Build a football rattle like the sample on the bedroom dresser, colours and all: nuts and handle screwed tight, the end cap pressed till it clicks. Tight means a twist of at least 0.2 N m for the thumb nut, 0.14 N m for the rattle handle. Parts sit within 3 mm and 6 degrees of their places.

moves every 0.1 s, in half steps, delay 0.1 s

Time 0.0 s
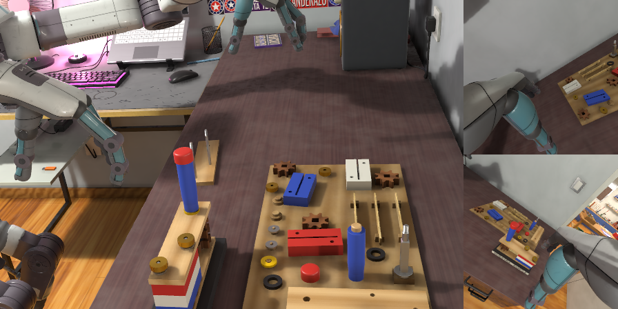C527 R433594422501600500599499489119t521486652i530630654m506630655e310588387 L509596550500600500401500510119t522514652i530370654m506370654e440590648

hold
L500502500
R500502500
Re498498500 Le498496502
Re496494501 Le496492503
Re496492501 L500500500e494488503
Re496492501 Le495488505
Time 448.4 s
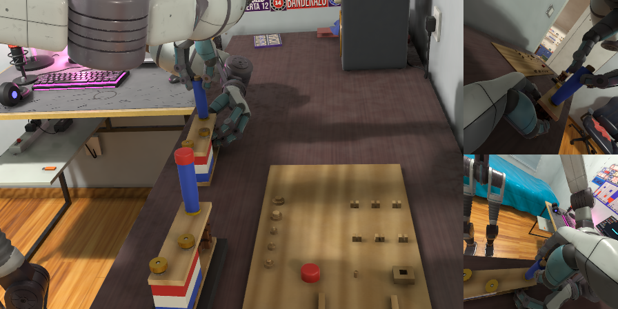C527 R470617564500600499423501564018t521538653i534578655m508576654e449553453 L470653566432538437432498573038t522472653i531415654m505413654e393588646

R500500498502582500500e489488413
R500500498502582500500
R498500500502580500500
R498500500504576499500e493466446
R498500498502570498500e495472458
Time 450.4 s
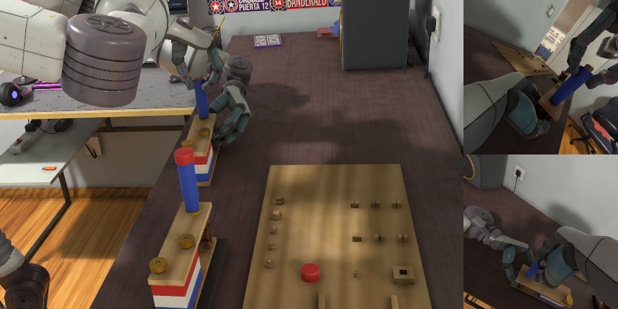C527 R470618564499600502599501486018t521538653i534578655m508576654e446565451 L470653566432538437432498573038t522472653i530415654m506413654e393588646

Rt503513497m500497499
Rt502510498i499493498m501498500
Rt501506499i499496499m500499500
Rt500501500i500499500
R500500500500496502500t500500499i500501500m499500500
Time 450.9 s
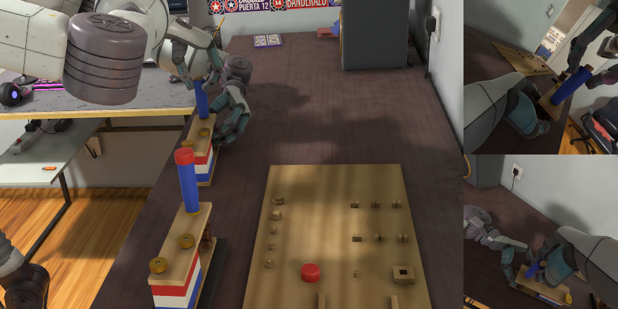C527 R470618564500600500599500485019t521537653i534578655m509576654e446565452 L470653566432538437432498573038t522472653i530415654m506413654e393588646

R500500500500488502500m500501500
R500500500500480500500t500500499i500501500
R498500498500470500500t500499500i500501500m500502500e503482469
R500500498502458500500t500496500i500505500m500505499
R500500498502438500500t501492500i500508499m500510499e501470437
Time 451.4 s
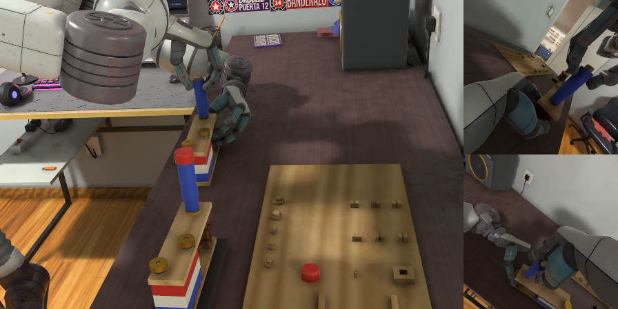C527 R470618564499600500600501502023t521535653i534580655m508578654e446564449 L470653566432538437432498573038t522472653i530415654m506413654e393588646

R502502498502424502500t501490500i500508500m501511500
R502500498502418502500t501494500m501507501e495464426
R502498498502416502500t500498500
R500498498504416501500t500501500e496458442
R502500498504416501500
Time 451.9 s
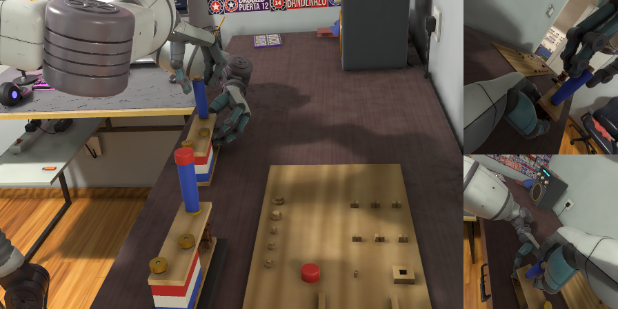C527 R470618564500600498578501563042t521527653i534588655m509589654e446555434 L470653566432538437432498573038t522472653i530415654m506413654e393588646

R502500498504418501500
R502498500504422501500e508440488
R504498499503428504500
R504496501502434502500
R502500502503436504500
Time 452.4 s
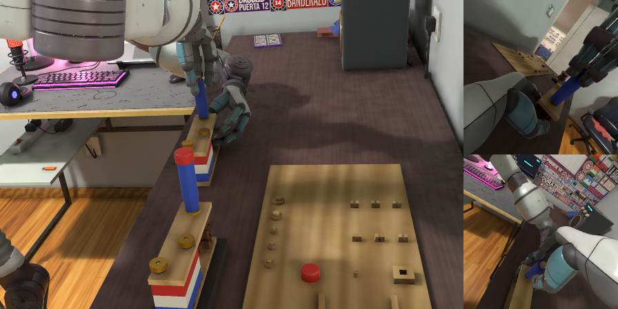C527 R470617564500600499522501598041t521528653i534588655m509589654e447542428 L470653566432538437432498573038t522472653i530415654m506413654e393588646

R502500500502434502500
R502500500500432502500e499548531
R498502502500426502500
R498502502500420502500
R500498502500416502500
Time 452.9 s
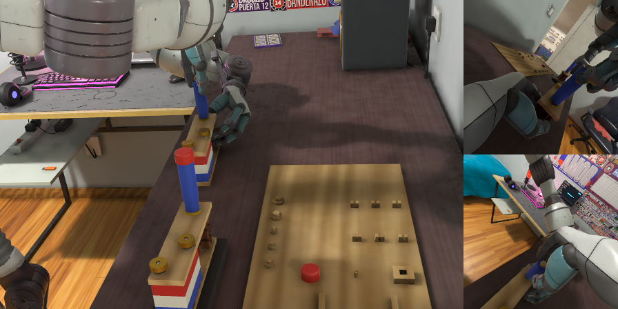C527 R470618564500600500470500595041t521528653i534589655m509589654e448549434 L470653566432538437432498573038t522472653i530415654m506413654e393588646

R500500502498416502500e513508587
R500500502498416500500
R500498502498416500500
R498498502498416500500e507486600
R500498502498416500500
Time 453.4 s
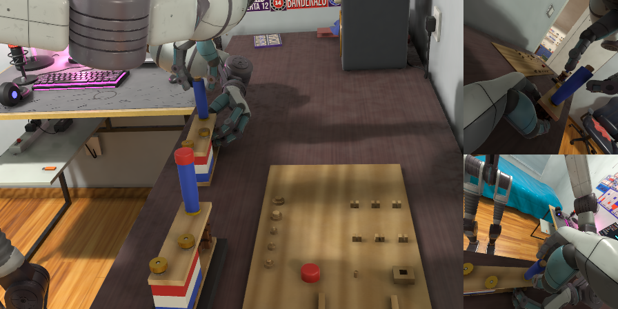C527 R470618564500600502411499545041t521528653i534589655m509589654e450553454 L470653566432538437432498573038t522472653i530415654m506413654e393588646

R500500502498416498500
R498502500496416499500e501478591
R498500500496416499500
R500498500498420498500e496470574
R500498500498434500500
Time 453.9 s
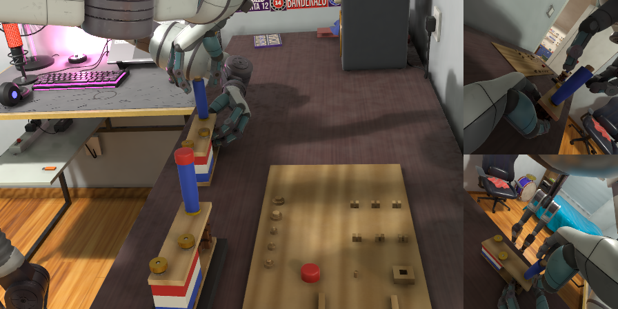C527 R470618564499600501403500476041t521528653i534589655m509589654e450548475 L470653566432538437432498573038t522472653i530415654m506413654e393588646

R500498500498452498500
R498502500496474499500
R500500500498490498500
hold
hold
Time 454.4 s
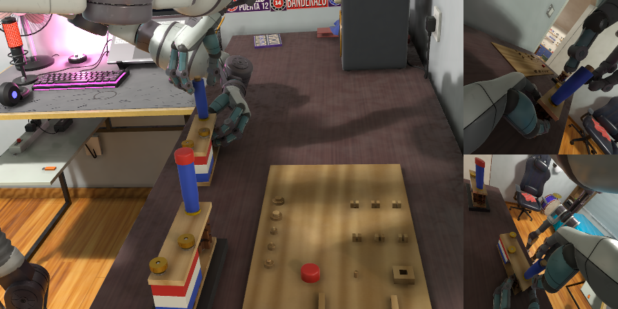C527 R470618564499600501414500449041t521528653i534589655m509589654e449545483 L470653566432538437432498573038t522472653i530415654m506413654e393588645

hold
Rt500501500i500497500m500498500
R500498498t500504500i500494500m500495500
R500498498500502500500
R500498498t500504500i500494500m500495500
Rt500503500i500494500m500495500
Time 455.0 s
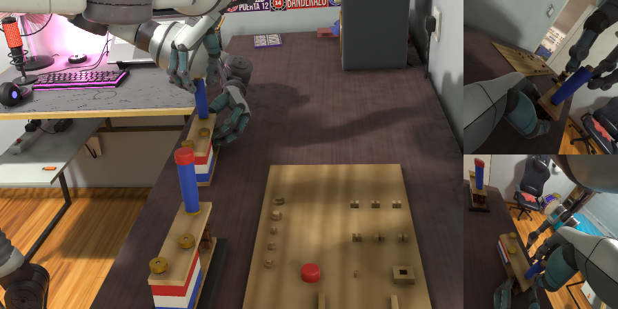C527 R470617564500600500414500450033t522531653i534583655m509584654e449545483 L470653566432538437432498573038t522472653i530415654m506413654e393588645

Rt500503500i500494500m500495500
R500500500500502500500t500503500i500494500m500495500
R500500500500504500500t500503500i500499499m500495500
R500500500500510500500t500503500m500495500
R500500500500520500500t500499500m500495500 Lt501484497m500506498
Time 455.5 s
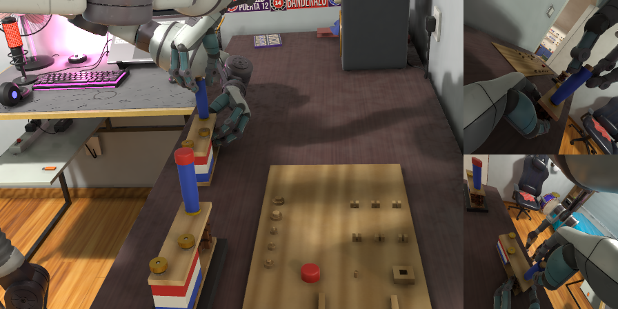C527 R470617564500600500413500451023t522534653i534577655m509577655e449545483 L470653566432538437432498573038t522472653i530415654m506413654e393588645

R500500500500542500500t500502500i499497500m500499499e505508471
R500500500500566500500t500508498i499493499m500497498
R502500498500580500500t501514496i499491498m500496497
R502500498500584502500t502515496m499494497e503522420
R502500498502584502500
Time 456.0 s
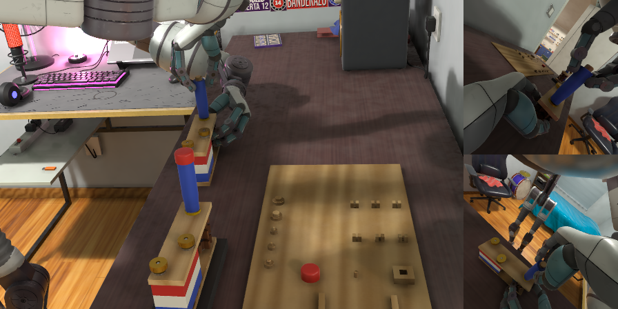C527 R470617564500600499400500497019t521536653i534576654m509575654e450548474 L470653566432538437432498573038t522472653i530415654m506413654e393588646

R500500498502584500500i498492498m499494498e498514405
R500500498502584500500
R500500498502584500500t503514497e491510402
R500502498502584500500
R500500498504584499500e490498406
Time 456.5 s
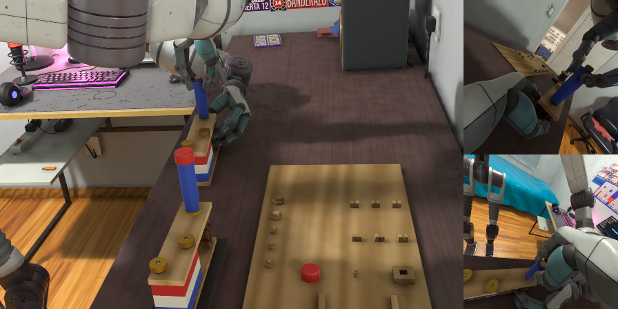C527 R470617564500600498423501564019t521536653i534576655m508574654e450552453 L470653566432538437432498573038t522472653i530415654m506413654e393588646

R500502498504584499500
R500500498504582499500
R498500498502578500500e493470436
R498502498502572500500
R498502498502568498500
